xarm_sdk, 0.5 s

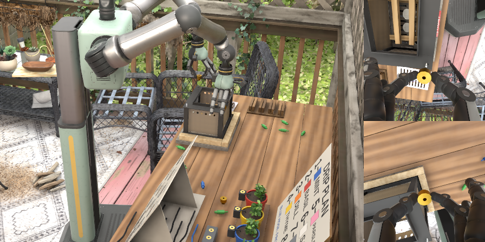R 546 -52 220, 1 -7 -100, -43 -90 6, 19, tips 0 -19 144, 23 79 145, 0 17 146, -23 78 145. L 441 238 238, 8 -3 -100, -96 25 -9, 19, tips 0 19 144, 23 -88 141, 0 -17 147, -23 -78 145. Base. Camera 400 -1872 1113, -2 88 -47, 100 3 2
right.set_servo_cartesian([546.4, -51.5, 220.3, 176.5, -2.2, -25.1])
right.set_gripper_position(129)
right.move_thumb(0.0, -19.5, 144.5)
right.move_index(23.0, 78.7, 144.6)
right.move_middle(0.0, 17.3, 145.9)
right.move_ring(-23.0, 78.0, 145.2)
left.set_servo_cartesian([441.1, 238.3, 238.0, -175.1, -0.2, -104.7])
left.set_gripper_position(129)
left.move_thumb(0.0, 19.3, 144.4)
left.move_index(23.0, -87.7, 140.9)
left.move_middle(0.0, -17.5, 146.6)
left.move_ring(-23.0, -77.6, 144.9)
base.move(0.0, 0.0, 0.0)

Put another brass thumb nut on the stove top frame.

right.set_servo_cartesian([540.3, -12.4, 239.0, 175.1, -0.1, -0.5])
right.set_gripper_position(27)
right.move_thumb(0.0, -4.9, 138.9)
right.move_index(23.0, 79.1, 144.4)
right.move_middle(0.0, -2.8, 137.8)
right.move_ring(-23.0, 78.4, 145.1)
left.set_servo_cartesian([440.9, 238.4, 238.2, -175.1, -0.1, -104.7])
left.set_gripper_position(28)
left.move_thumb(0.0, 11.0, 141.4)
left.move_index(23.0, -89.0, 140.3)
left.move_middle(0.0, -3.6, 141.6)
left.move_ring(-23.0, -77.7, 144.8)
base.move(0.0, 0.1, 0.0)
